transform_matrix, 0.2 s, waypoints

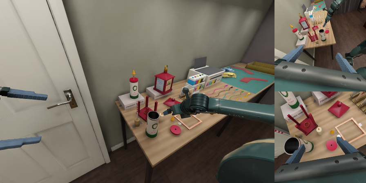R 446 -383 195, 59 -7 -80, -14 -99 -2, 106. L 384 150 413, 24 -81 -54, -91 1 -42, 110. Base. Camera 113 -31 615, 79 -29 -54, -35 -94 0
right matrix: 0.792 -0.144 0.594 0.446 -0.124 -0.989 -0.074 -0.383 0.598 -0.015 -0.801 0.195; gripper: 0.106
left matrix: -0.348 -0.906 0.243 0.384 -0.591 0.010 -0.806 0.150 0.728 -0.424 -0.539 0.413; gripper: 0.110
base: 0.000 0.000 0.000

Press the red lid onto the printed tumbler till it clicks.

right matrix: 0.812 -0.239 0.532 0.434 -0.204 -0.971 -0.124 -0.407 0.546 -0.008 -0.838 0.150
left matrix: -0.347 -0.906 0.243 0.384 -0.592 0.011 -0.806 0.150 0.727 -0.424 -0.540 0.413
